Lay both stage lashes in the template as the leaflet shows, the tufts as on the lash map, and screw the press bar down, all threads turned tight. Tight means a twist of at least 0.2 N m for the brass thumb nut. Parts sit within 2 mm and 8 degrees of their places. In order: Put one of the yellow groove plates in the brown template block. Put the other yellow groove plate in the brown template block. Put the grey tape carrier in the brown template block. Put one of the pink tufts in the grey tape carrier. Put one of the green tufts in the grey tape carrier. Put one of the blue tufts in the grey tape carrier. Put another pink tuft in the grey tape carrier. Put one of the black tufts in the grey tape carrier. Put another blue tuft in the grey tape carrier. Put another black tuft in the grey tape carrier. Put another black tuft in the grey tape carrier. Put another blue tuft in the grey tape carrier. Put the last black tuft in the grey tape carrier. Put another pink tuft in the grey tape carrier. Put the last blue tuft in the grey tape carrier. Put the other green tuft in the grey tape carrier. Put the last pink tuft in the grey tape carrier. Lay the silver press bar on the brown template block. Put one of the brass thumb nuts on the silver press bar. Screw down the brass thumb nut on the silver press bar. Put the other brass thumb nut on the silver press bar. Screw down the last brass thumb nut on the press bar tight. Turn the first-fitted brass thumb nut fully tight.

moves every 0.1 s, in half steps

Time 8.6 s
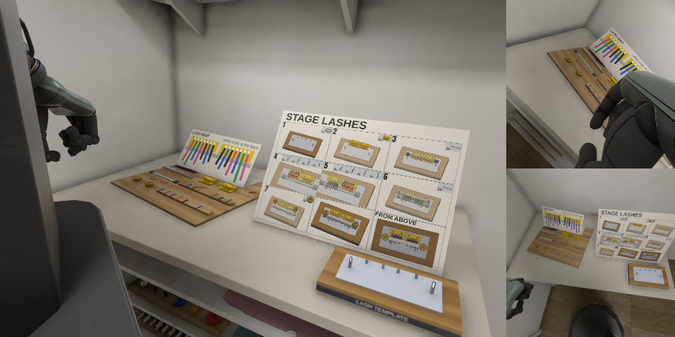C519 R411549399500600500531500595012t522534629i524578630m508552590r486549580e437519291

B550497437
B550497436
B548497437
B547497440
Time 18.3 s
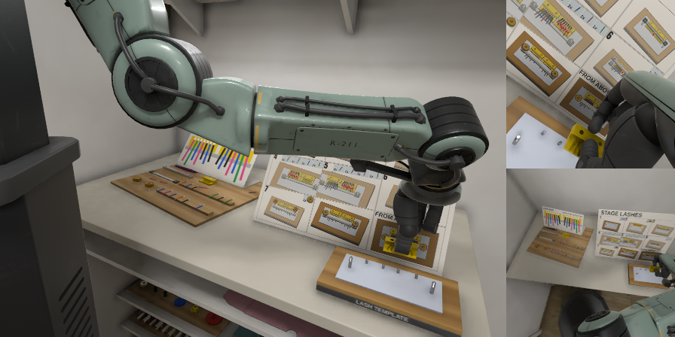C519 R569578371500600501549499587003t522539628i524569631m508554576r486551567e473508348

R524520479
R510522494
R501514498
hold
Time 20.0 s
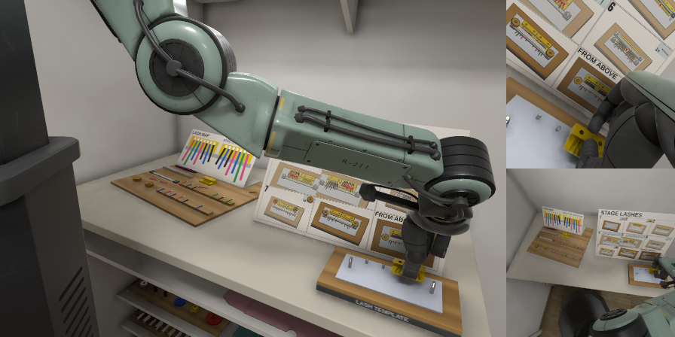C519 R572588370500600504552497586003t522539628i524569631m508554576r486551567e480504346

R500506500
R500506500
R499508502
R500506500
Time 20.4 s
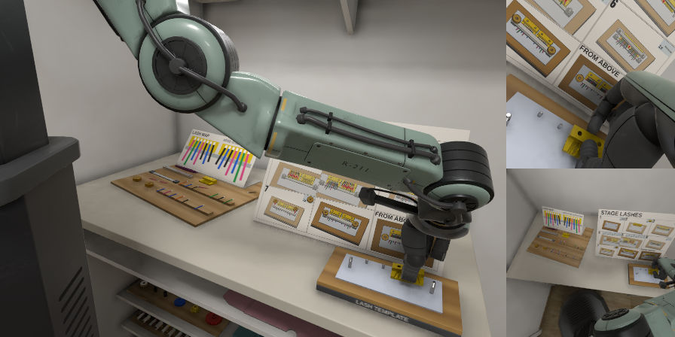C519 R572590370500600503551497586004t523539629i525568631m508555576r486552567e481503346

R500506500
R500506500
hold
hold
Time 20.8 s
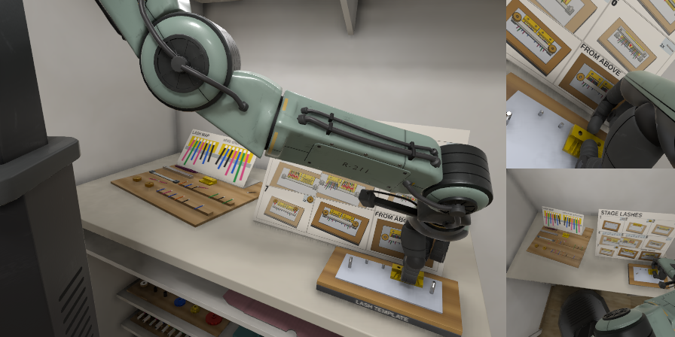C519 R572590370500600504551497586004t523539628i525569630m508555576r486552567e482503346

R500500500
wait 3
Rt500506498i500494497
Rt500502499i500498499
Rt500499500i501500500
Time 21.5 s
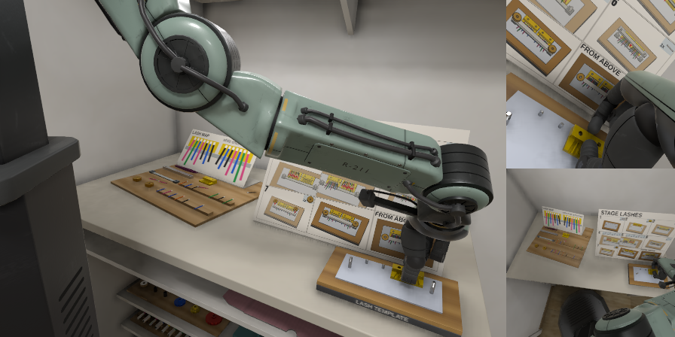C519 R572590370500600503551497586004t522539629i525569631m508555576r486552567e482503346

Ri501501500
Rt500499500
Rt500498500i499502500
Rt500497500i499503500
Rt500494501i499508500m500499503r500499503
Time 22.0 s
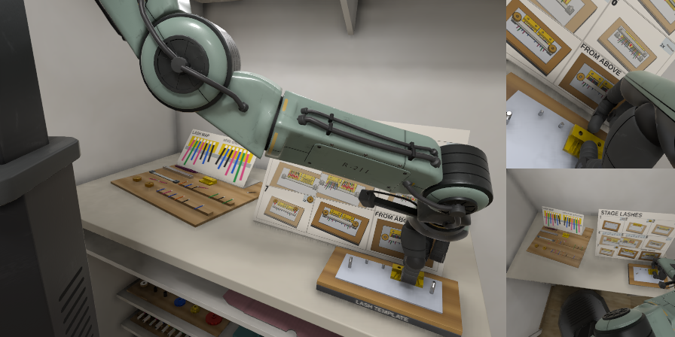C519 R572590370500600503551497586007t522537628i525571631m508555576r486552567e482503346

Rt500496500i499507500m500499507r500499506
Rt500499500i499505500r500499506
Rm500500507r500499506
Rm500500506r500499505
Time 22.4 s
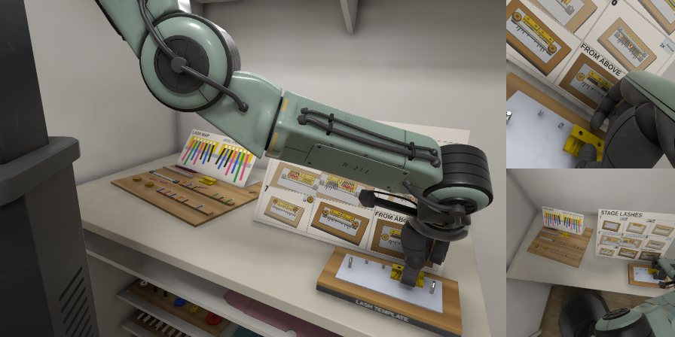C519 R572590370500600504551497586013t522534629i524578631m508553583r486550574e482503346

Rt500501500m500499506r500498505
hold
R500498500r500499502
R500486500m500500501
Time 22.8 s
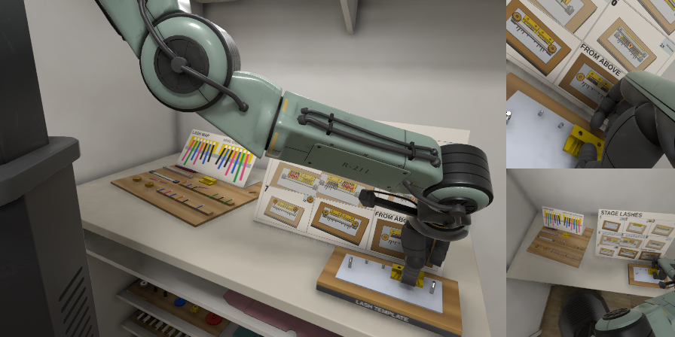C519 R573590370500600504551497586012t522535629i524578631m508552589r486548579e481503346

R496470503
R486456511
R473448518
R451458534500502500500
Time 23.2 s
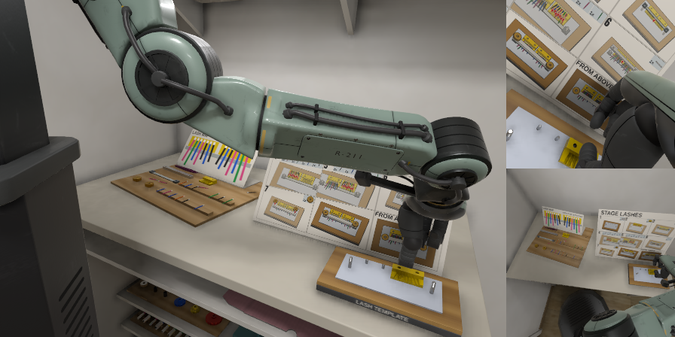C519 R570581372500600503552497586011t522535629i524578631m508552589r486548580e474507348

R426478552
R407494563502502501500
R402498569500502500500
R401500571499504502500
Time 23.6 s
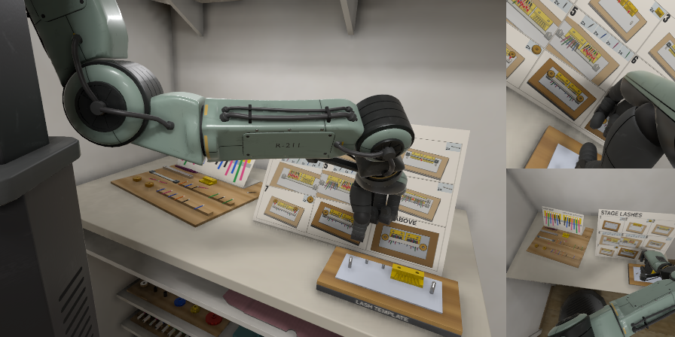C519 R551577385501600503553497585011t522535629i524578631m508552589r486548580e453516352

R402500569
R402500569502502501500
R402498569502504501500
R402498569502504501500
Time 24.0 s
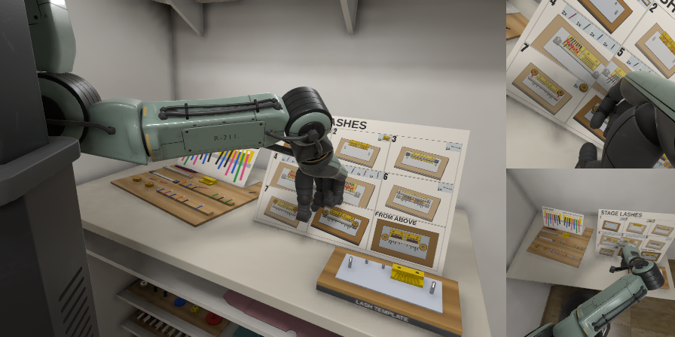C519 R529577400501600503556497583011t522535629i524578631m508552589r486548580e432519353

R402498569502504501500
R406500569502504501500
R416500572501504498500
R427500577
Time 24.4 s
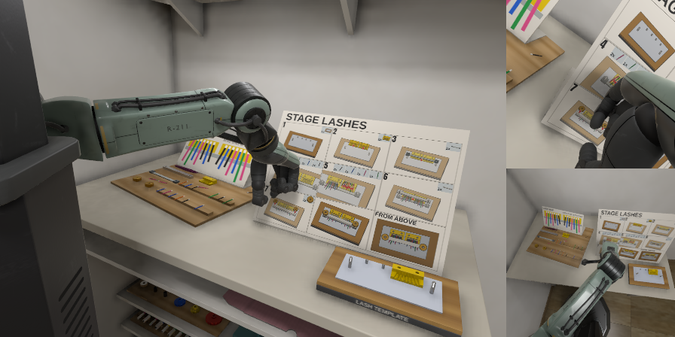C519 R509577416502600502559497581011t522535629i524578631m508552589r486548580e418519347

R439500584502502501500
R448502588502504501500
R452502594502504501500
R453502597
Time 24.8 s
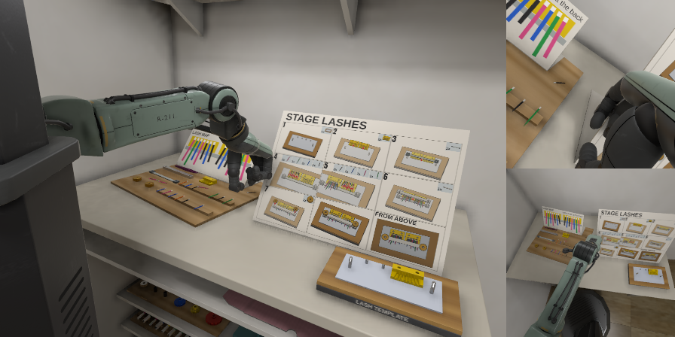C519 R496577436502600502561497579011t522535629i524578631m508552589r486548580e420519346

R451502601502502501500
R447502603502504501500
R448502606502504501500
R448502606502504501500
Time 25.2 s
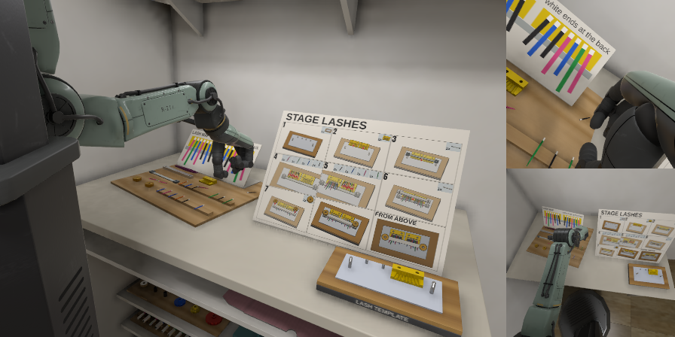C519 R484577459502600502563497577011t522535629i524578631m508552589r486548580e428520355

R448500606
R449500604502502501500
R453506595
R457514584500502500500
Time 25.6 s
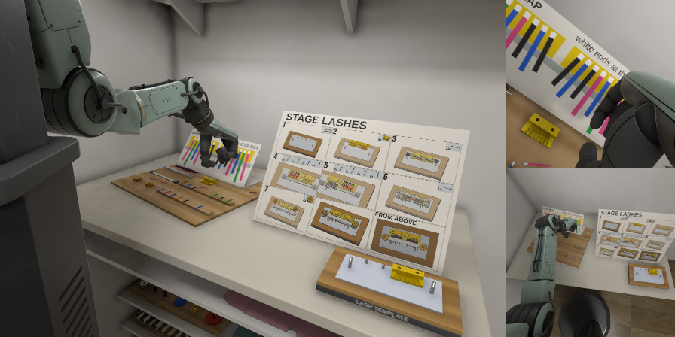C519 R473578482502600503565497576011t522535629i524578631m508552589r486548580e432517372

R471528557
R486542531
R495544511
R499534502
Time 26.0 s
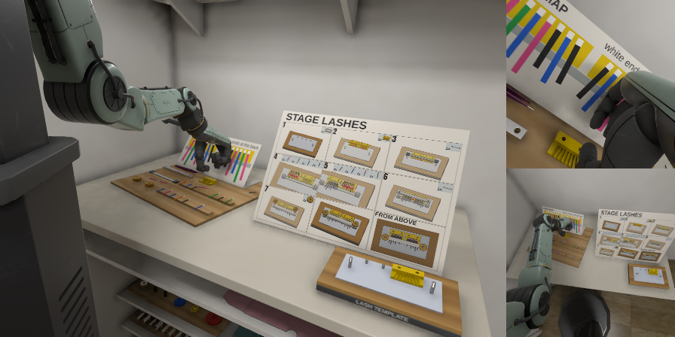C519 R468586490502600502566497575011t522535629i524578631m508552589r486548580e432515381

R501518498
R501506498
R501502498
hold
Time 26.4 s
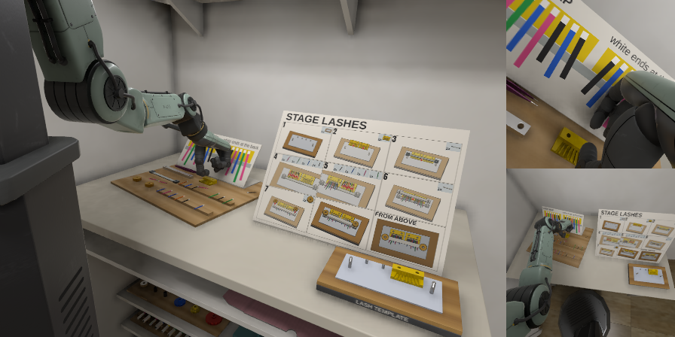C519 R468589490502600503565497576011t522535629i524578631m508552589r486548580e432515381

hold
R494506499507502495500
R484514501513502488500
R485516499510500489500
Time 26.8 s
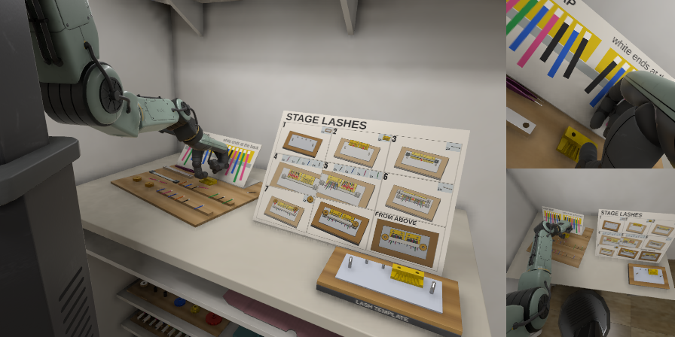C519 R466591491507599508566489575011t522535629i524578631m508552589r486548580e431516379

R492512498
R497514501
R500518500
R498512499498500504500
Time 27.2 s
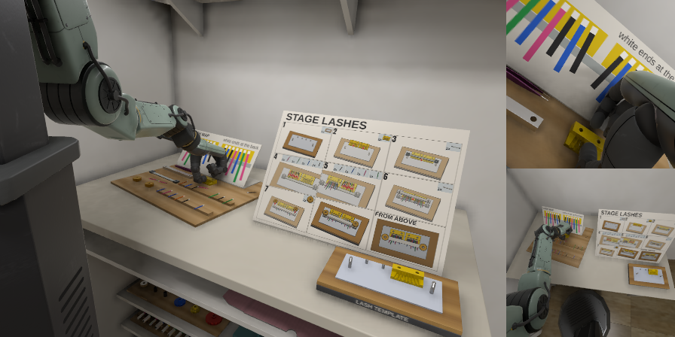C519 R466594491508599509565488575011t522535629i524578631m508552589r486548580e431516379

R494504495495500504500
R493502492495500506500
R495502493495500506500
R501502498495500504500
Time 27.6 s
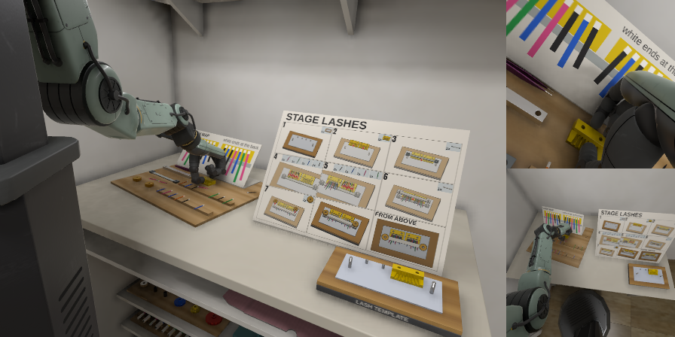C519 R465595489504600505566494575012t522535629i524578631m508552589r486548580e431516379

R504502505495500504500
R504502505
R502500501497500501500
R500500500i499501500
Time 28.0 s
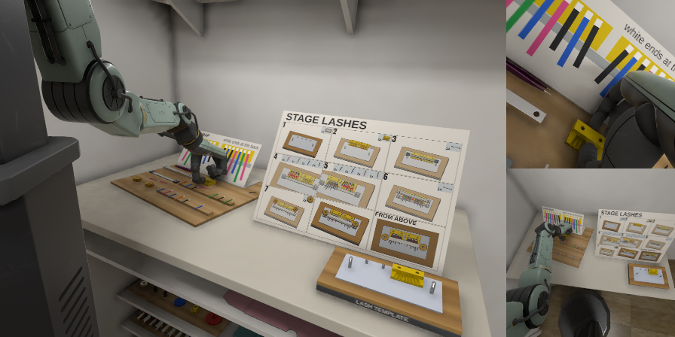C519 R465595489502600503566496575011t522535629i524578630m508552589r486548580e431515381

hold
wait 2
Rt500502500i500498500
Rt500505500i501495500
hold
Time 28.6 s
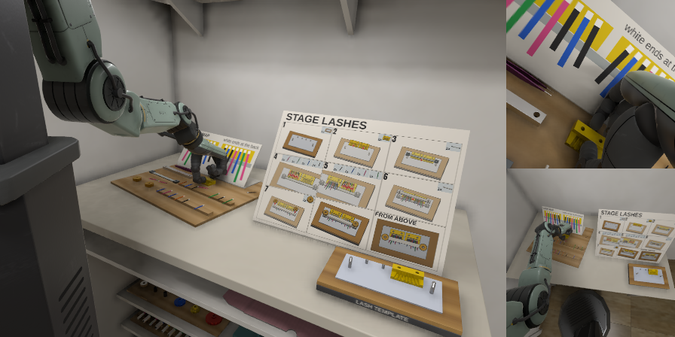C519 R465595490502600503566496575007t522538629i524575630m508552589r486548580e432515381

Ri501495500
Ri500495500
Rt500501500i500495500
Rt500497500i500499500
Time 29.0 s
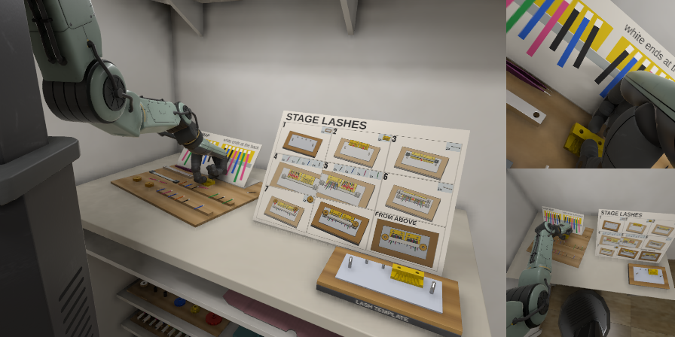C519 R465595490502600503566496575003t522539629i524570631m508552589r486548580e432515381

R500500500t500500498i500498498m500500499r500500499
Rt501504497i501496497m500499496r500500496
Rt501506497i501494497
Rt501504499i501496498m500500496r500500496
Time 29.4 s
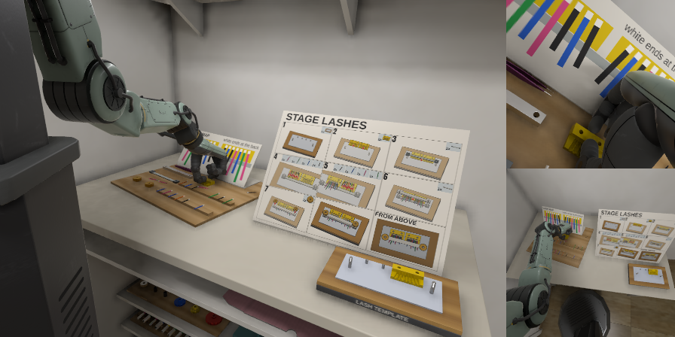C519 R465595490502600503566497575002t522539628i524569630m508552586r486548576e432515381

Rt500506499i501494498m500500496r500500497
Rt500507498m500500496r500500497
Ri501493497m500500496r500501497
Rm500500496r500501497
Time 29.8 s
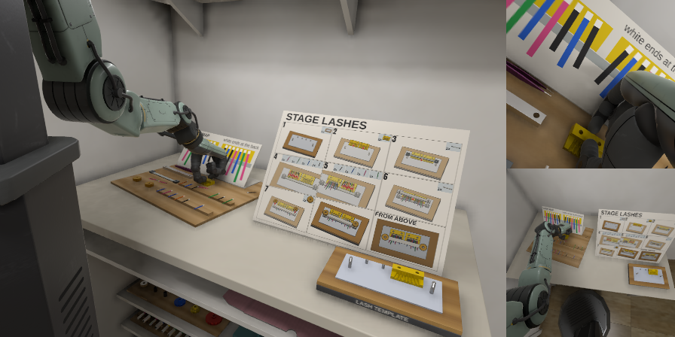C519 R465595490502600503566496575002t522539628i524569630m508552581r486549572e432515381

hold
R500500500t501507497i502492496m500501497r500501497
R500488500
R501472498
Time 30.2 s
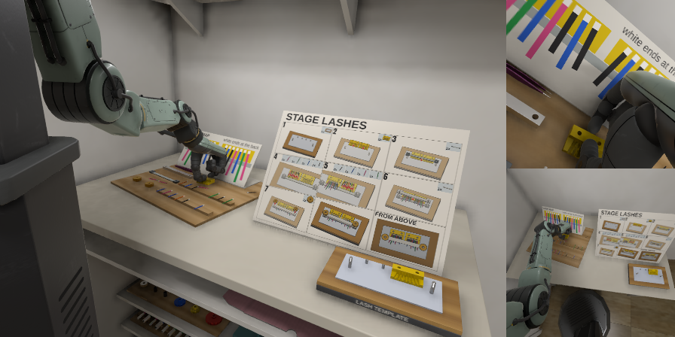C519 R465593490502600503566496575003t522539628i525569630m508553577r486550569e431515381

R506454488m500501498r500502498
R515442470500498500500
R528450440
R541468411500496500500
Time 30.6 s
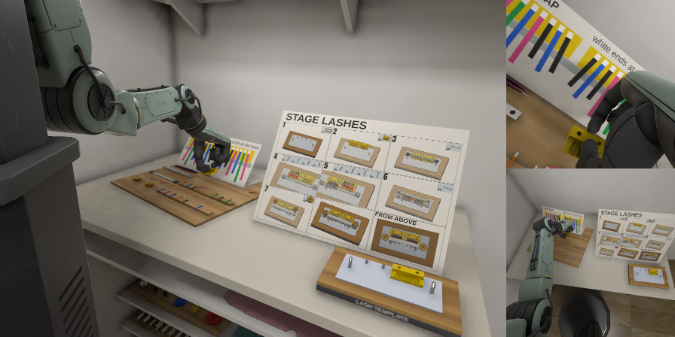C519 R470582480502600503565496576003t522539628i525569630m508554576r486552567e431517372

R549482395500496500500
R551486391500496500500
R552486390498496499500
R551486391498496499500
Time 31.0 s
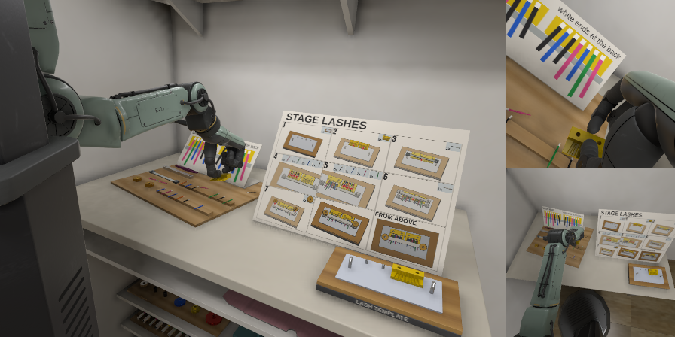C519 R481578456502600504562496578003t522539628i525569630m508554576r486552567e426520353

R550486393498496499500
R549488395498496499500
R548488401500496500500
R546488407498496499500
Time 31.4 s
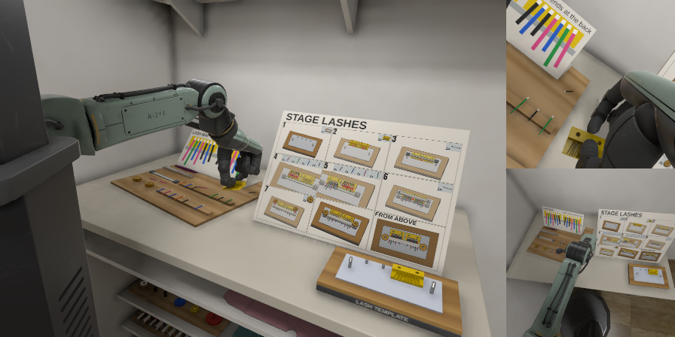C519 R492575433502600504559495580003t522539628i525569630m508554576r486552567e418519343

R546490411497496501500
R552494416497496501500
R560494423498496499500
R572496429498496499500
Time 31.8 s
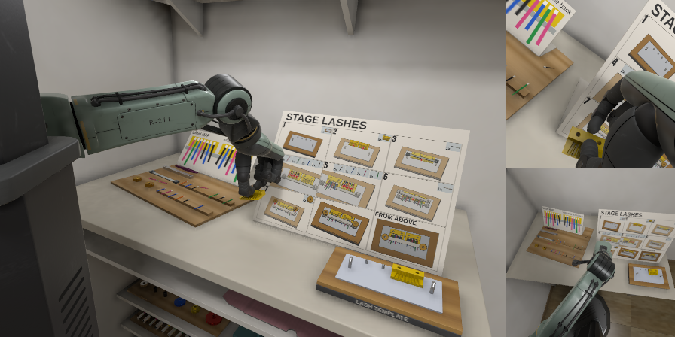C519 R504573415502600504557495582003t522539629i525569630m508554576r486552567e414519344

R584500433498496499500
R592502435497496501500
R597502433497496501500
R600502432498496499500
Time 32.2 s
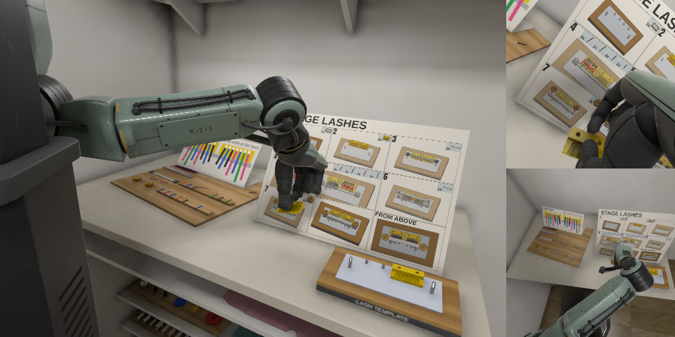C519 R525573400501600504553496584003t522539629i525569630m508554576r486552567e426520351

R601502430498496499500
R600500432497496501500
R599500434498496499500
R593502437
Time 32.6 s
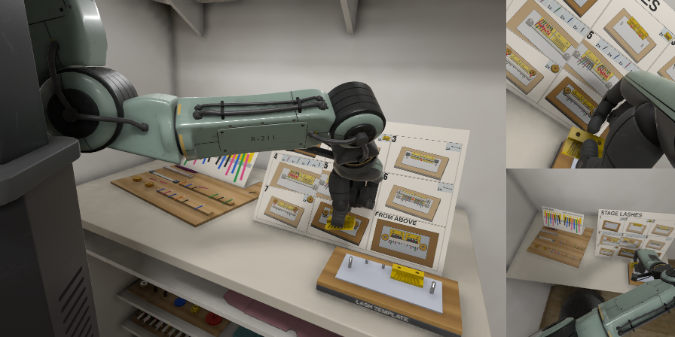C519 R547574385501600504551495586003t522539629i525569630m508554576r486552567e447517352

R581506443498498499500
R563518456
R540534471
R519540485498500499500
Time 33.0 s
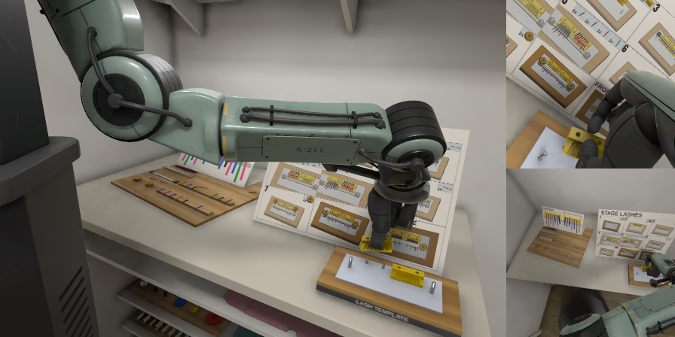C519 R560579376501600504550496587003t522539629i525569630m508554576r486552567e463513350

R506534496
R499522502
R499508502
hold
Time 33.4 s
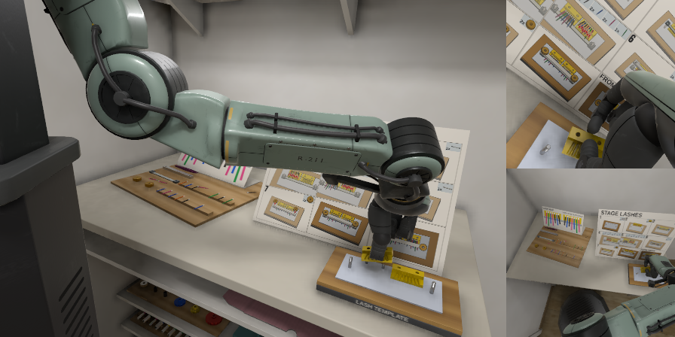C519 R560583376501600504550496587003t522539629i525569630m508554576r486552567e464512349

hold
R502506501503508511500
R504512500509514522500
R505512498510512521500
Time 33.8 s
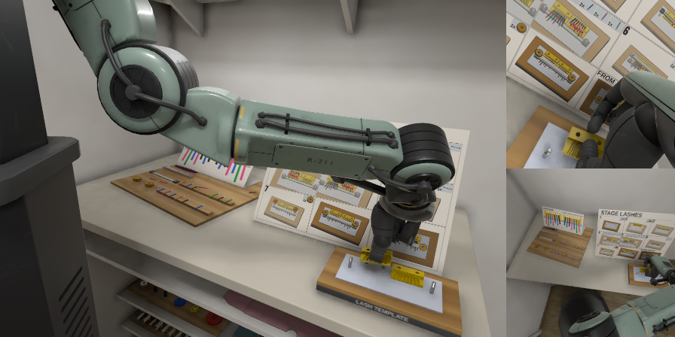C519 R560585377491599508555498583003t522539629i525569630m508554576r486552567e468510349

R503512499508510515500
R500510500
R498506499
R498502499500500500500t502508497i500493497
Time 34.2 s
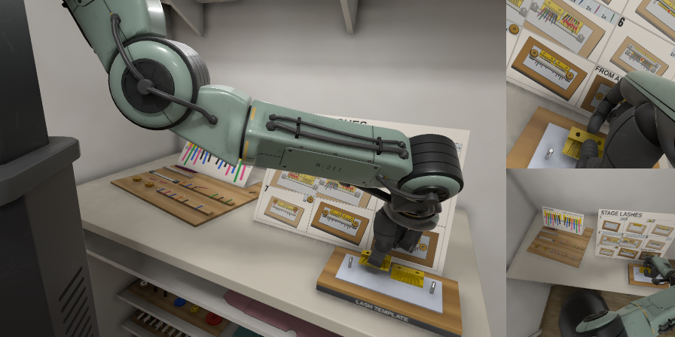C519 R560587377487598511558499581003t522539629i525569630m508554576r486552567e472509348

R500500500
hold
hold
R500502500501496503500
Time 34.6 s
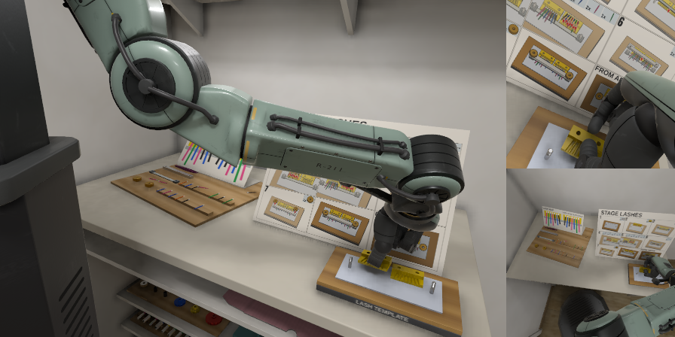C519 R560587377486598511558499582003t523539629i524569631m508554576r486552567e472509348

R500504500502492505500
R502504501500494504500
hold
R500504500
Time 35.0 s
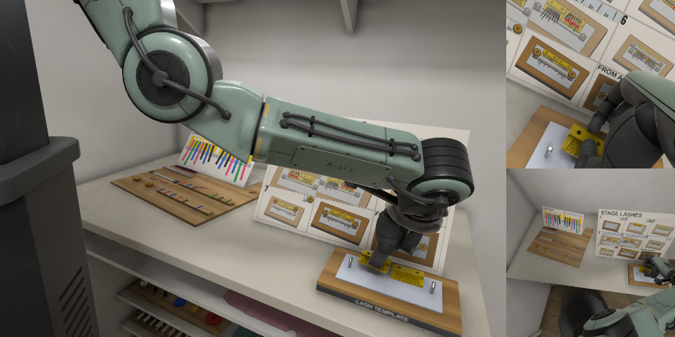C519 R560588377483598511555500584003t523539629i524569631m508554576r486552567e476506348

R498504499
R498506499
R500508500
R497510501
